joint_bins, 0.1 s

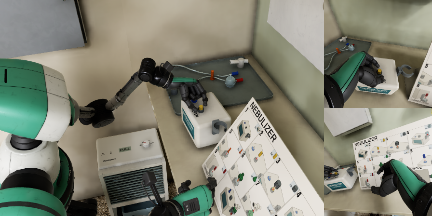R joints 42 73 -30 138 44 -35 99, 500 -100 143, 26 81 -52, 96 -19 20, 28, tips 15 17 125, 15 76 125, 6 44 74, -10 40 66, -21 39 60. L joints 43 36 -5 122 37 -89 70, 580 219 138, 35 -55 -76, -86 -51 -3, 17, tips 15 -25 124, 15 -70 125, 6 -43 74, -10 -40 65, -22 -39 60. Torso joints 174. Base. Camera 363 -643 867, 8 77 -64, 99 -15 -7

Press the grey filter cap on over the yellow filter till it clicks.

128 128 128 128 128 128 128 76 128 128 128 128 128 128 128 128 128 128 128 128 128 128 128 130 130 132 129 131 124 128 62 128 131 128 128 125 128 128 128 128 128 128 128 128 128 128 128 128 128 128
